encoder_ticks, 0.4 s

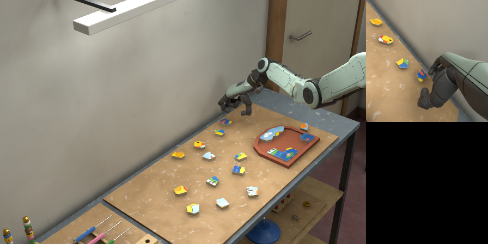R joints 25 40 47 29 -63 -54, 754 -201 62, -1 1 -100, 93 36 -1, 28, tips 22 23 129, 22 89 130, 8 52 89, -13 49 79. Torso joints 723. Base. Camera -359 1302 1227, 58 -61 -54, -74 -68 -2
2333,2500,2582,2380,1331,1439,28,22,23,129,22,89,130,8,52,89,-13,49,79,723,0,0,2048

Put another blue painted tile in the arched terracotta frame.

2298,2522,2517,2294,1464,1619,28,22,23,129,21,89,130,8,52,89,-13,49,79,723,0,0,2048
